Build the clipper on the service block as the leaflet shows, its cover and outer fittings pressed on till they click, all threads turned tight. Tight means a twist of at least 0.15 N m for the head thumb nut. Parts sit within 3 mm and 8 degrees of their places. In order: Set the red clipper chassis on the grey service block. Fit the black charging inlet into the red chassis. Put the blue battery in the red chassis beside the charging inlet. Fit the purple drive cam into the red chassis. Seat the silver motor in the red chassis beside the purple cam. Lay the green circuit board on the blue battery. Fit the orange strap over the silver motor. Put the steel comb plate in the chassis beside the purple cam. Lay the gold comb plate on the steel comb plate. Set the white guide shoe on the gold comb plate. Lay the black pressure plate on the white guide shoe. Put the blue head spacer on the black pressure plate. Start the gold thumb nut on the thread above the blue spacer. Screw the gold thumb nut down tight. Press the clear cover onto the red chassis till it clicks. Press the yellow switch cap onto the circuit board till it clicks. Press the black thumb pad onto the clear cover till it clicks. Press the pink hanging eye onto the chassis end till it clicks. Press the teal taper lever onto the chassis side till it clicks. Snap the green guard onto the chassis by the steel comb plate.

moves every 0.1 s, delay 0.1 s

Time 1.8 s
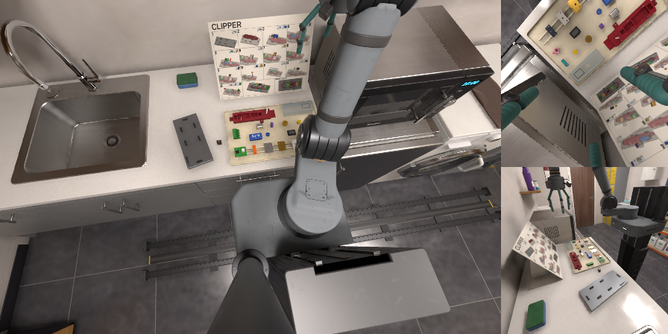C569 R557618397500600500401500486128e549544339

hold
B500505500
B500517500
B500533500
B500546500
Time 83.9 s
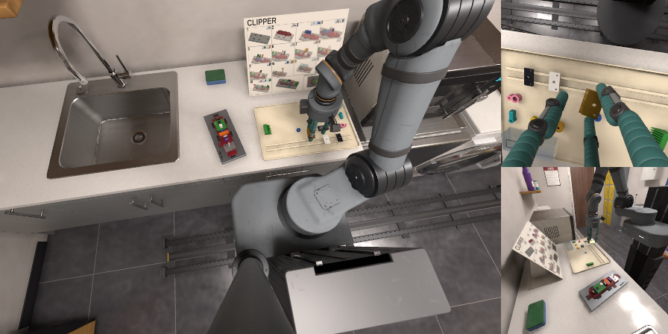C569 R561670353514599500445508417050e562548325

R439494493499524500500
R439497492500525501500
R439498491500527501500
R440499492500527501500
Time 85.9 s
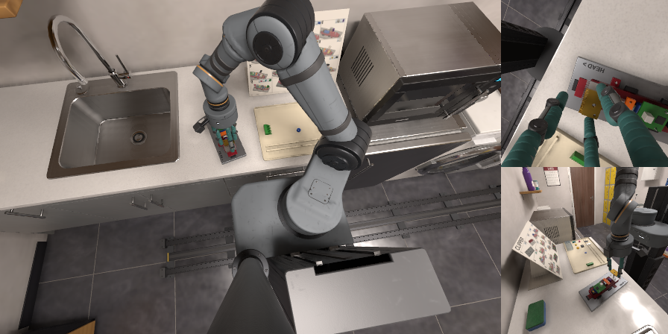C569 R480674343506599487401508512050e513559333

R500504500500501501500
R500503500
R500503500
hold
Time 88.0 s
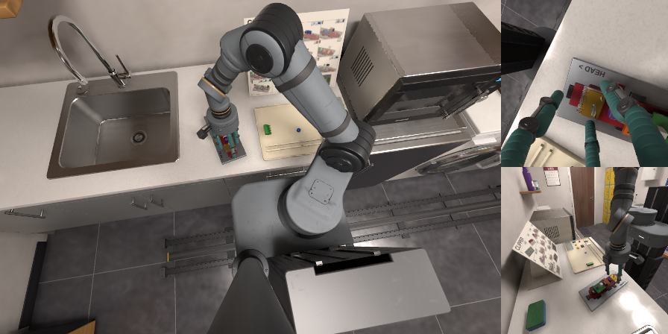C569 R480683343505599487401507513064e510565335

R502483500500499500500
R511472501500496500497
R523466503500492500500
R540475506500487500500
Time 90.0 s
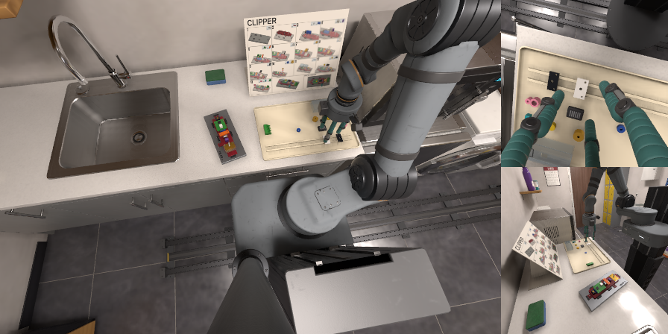C569 R581675356511599501459506409061e573550326

R506513502
R500507501
hold
R500500501
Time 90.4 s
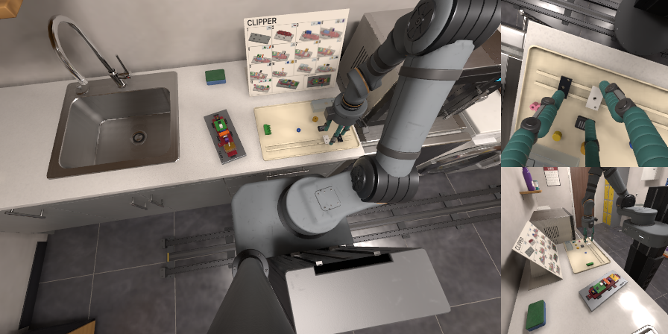C569 R586681356512599501464506407061e577554330

hold
R500501500
R500505500
R500510500
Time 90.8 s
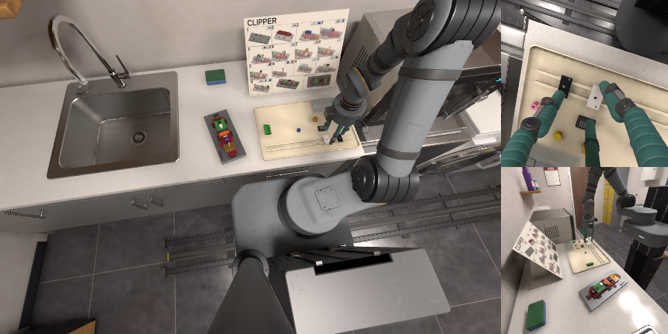C569 R586681357512599501464506407061e577554330

R500514500
R499515500
R499511500
R500507501501500500460
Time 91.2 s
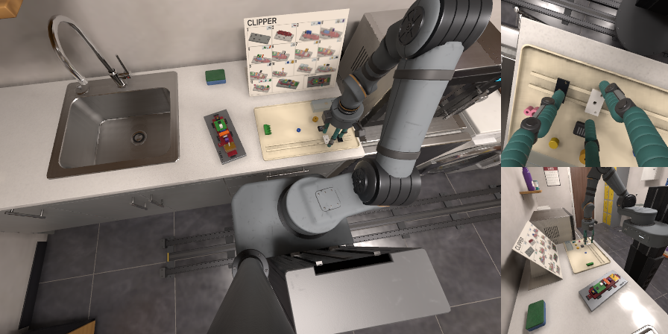C569 R586686356512599501464506407061e577558333

R500503500501500500460
R500501500500500500460
R500500500500500500460
R500500500500500500460
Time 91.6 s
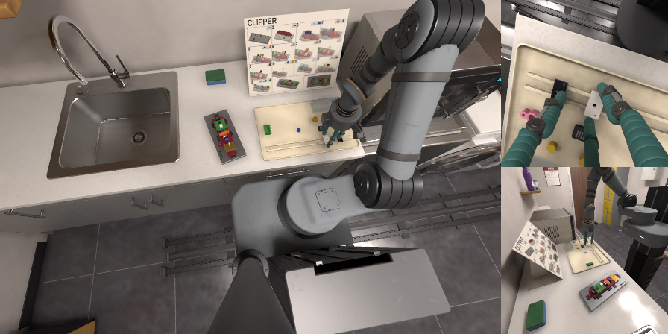C569 R586688357512599502464506407050e577560334

R500500500500500500490
R500500500500500500490
R500500500500500500490
R500499500
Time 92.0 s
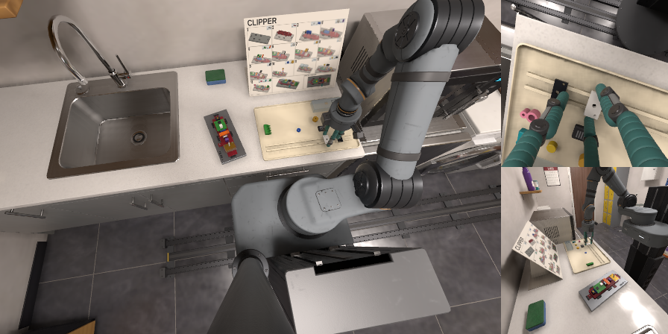C569 R586688357512599502464506407048e577560334

R500492500
R499482500
R493468499500505500500
R483458498500510500500
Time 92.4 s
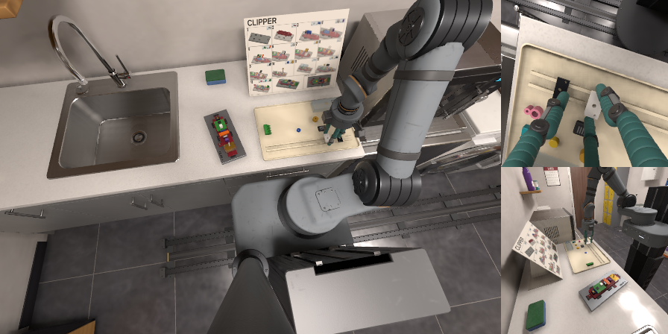C569 R586684357512599502464506407048e577557332

R465464495499514500500
R449476493499518500500
R441487493499520500500
R439495492499521501500e470499501
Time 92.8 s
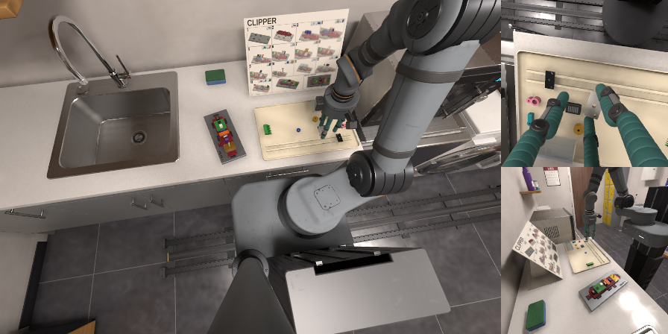C569 R572669355513599500445507417048e568546324

R439498491499523501500e471502502
R438499490500523501500
R438499491500523501500
R437499492499524501500
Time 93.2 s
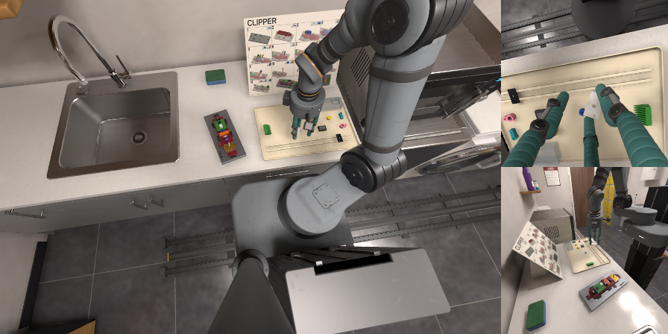C569 R545667352512599496421508439048e554547324

R437499492499524501500
R437499491500523501500
R438498491500523501500
R438498492500522501500
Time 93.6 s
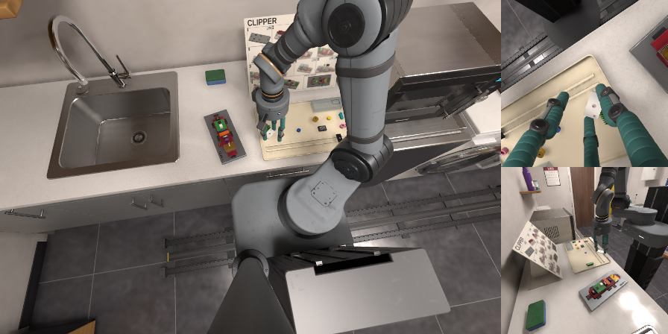C569 R519667348510599492405507471048e539549327

R440501492500520501500
R442503492500518501500
R449508493501515501500
R460513495501512501500
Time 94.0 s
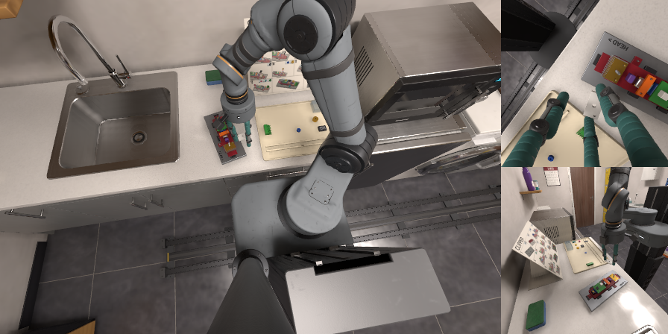C569 R492667345507599489400507501048e523553330

R477515498
R492513500500502501500
R499507500
R501502500500500501500
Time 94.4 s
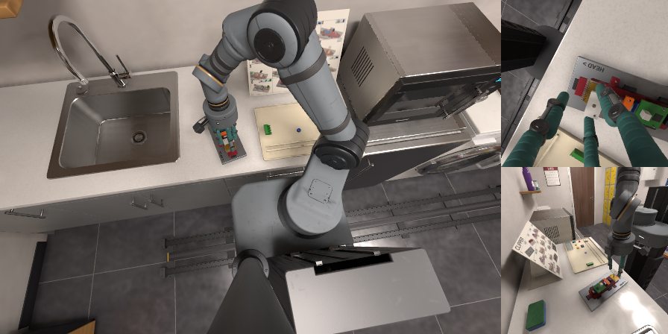C569 R481672343506599489401507513048e513557332

hold
hold
R500504501
R500507501
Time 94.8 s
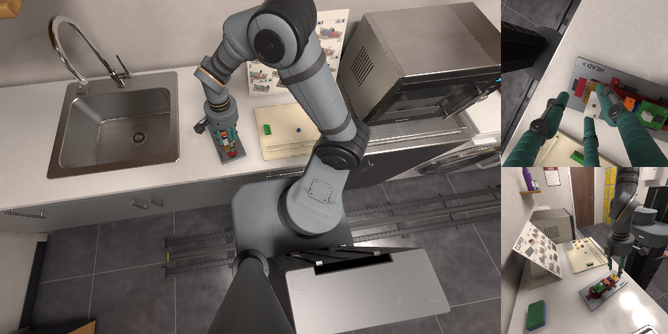C569 R480673343505599489401506513048e513558332

R500507500
R500505500
R500503500
R500503500
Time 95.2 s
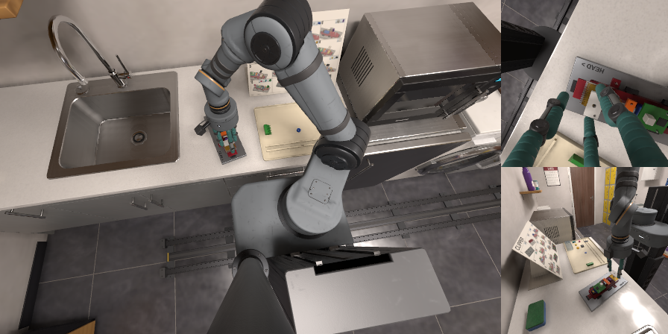C569 R481676343505599489401506512048e512559333

hold
hold
hold
R500504500
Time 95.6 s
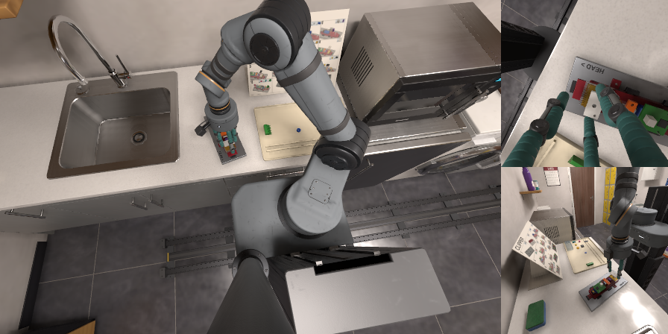C569 R480676343505599489401506513048e512560333

R500508500
R500510500
R500509500
R500507500
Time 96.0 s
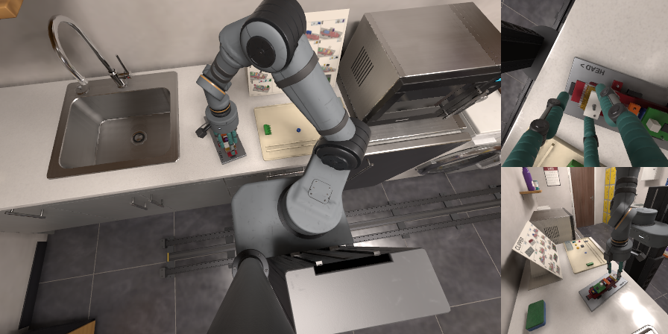C569 R481680343505599489401507512048e510561334

R500505500
R500504500
R500503500500501501514
Re503503498
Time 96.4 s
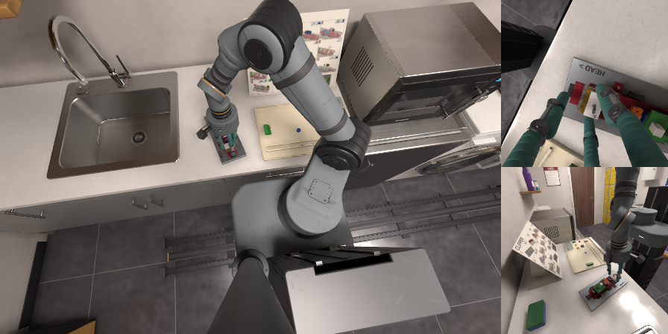C569 R480682344505599489401506513048e509563334

R500501500500500500500
hold
hold
hold
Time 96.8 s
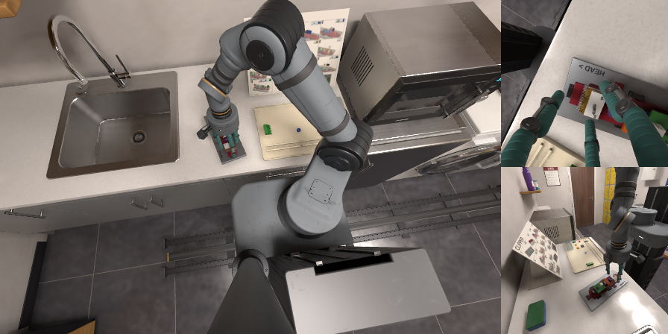C569 R481682343504599489401506513062e510563334

R500499500
R500492500
R502483500500499500500
R512473502500496500497
R526469504500492500500
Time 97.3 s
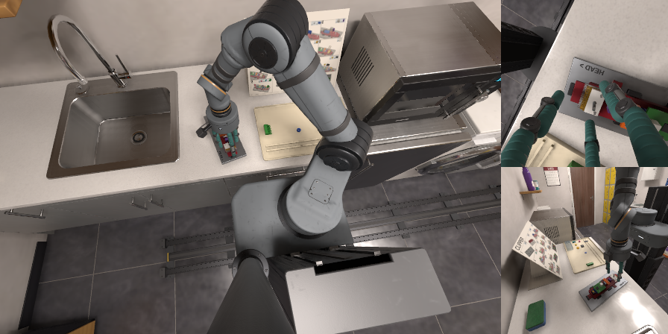C569 R481678343504599489401506513062e512561333

R543478506500488499500
R556490507499485499500
R560498508499483499500
R560502508500481499500
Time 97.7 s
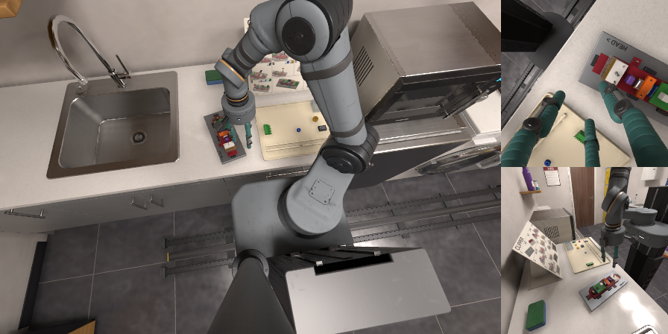C569 R498669346506599490400505495059e526552330

R560503508500480499500
R561502508500480499500
R561502508500479499500
R560503508500479499500
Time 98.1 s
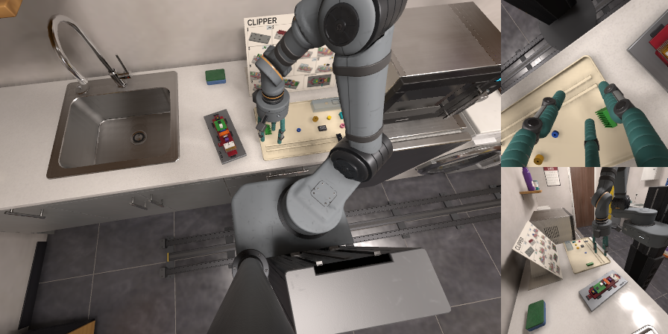C569 R525669349509599492406505466059e542549329

R560503508500479499500
R560502508500479499500
R560502509500479499500
R560502509501480499500
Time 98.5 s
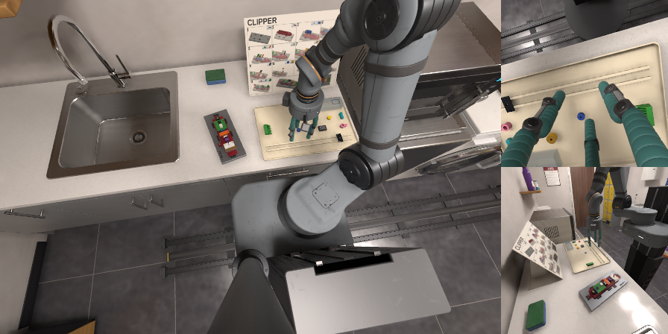C569 R551671352510599495422505438059e557547327

R560502509501480499500e534503494
R560503509501481499500
R560505508500482499500
R558507509500484499500
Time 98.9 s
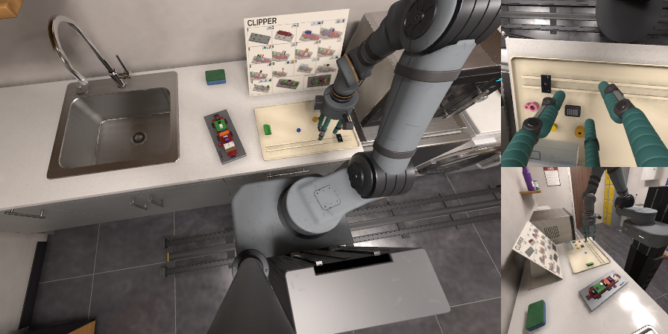C569 R578672356511599499444505417059e572549325

R548512509501487498500
R537516507501490498500
R521516504
R507513502
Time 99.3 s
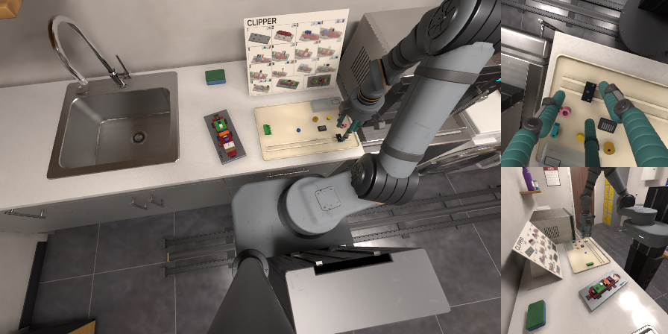C569 R599677358511599501463505407059e584553328

R500507502
hold
hold
hold
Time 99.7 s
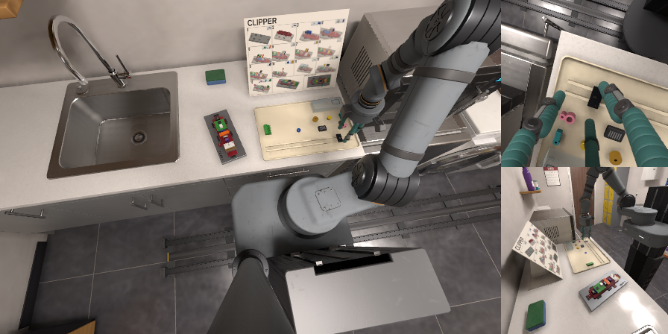C569 R601681359512599502463506407059e586556330

R500506500
R500511500
R500514501
R500514500
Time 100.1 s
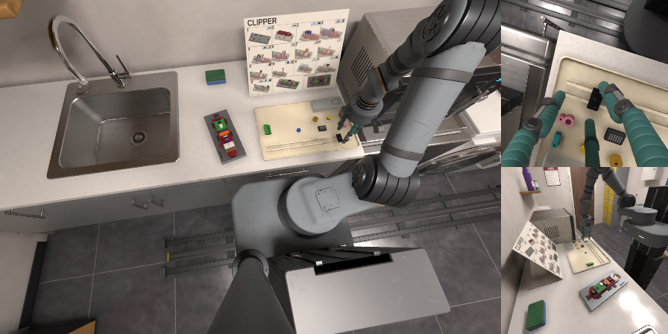C569 R601683359512599502463506407059e586557332

R500511500
R500507499500500500460
R500503500500500500460
R500501501501500500460
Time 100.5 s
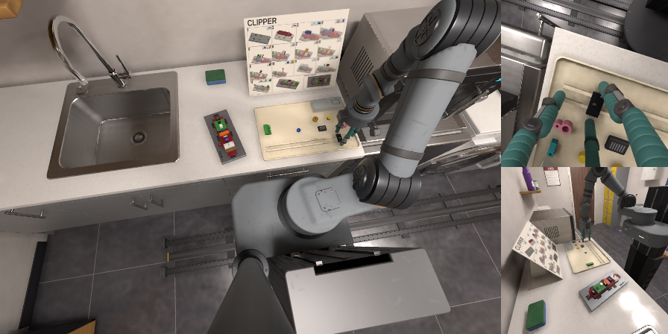C569 R601688359512599501463506407059e587561335

R500500500500500500460
R500500499500500500460
R500500500500500500490
R500500500500500500490
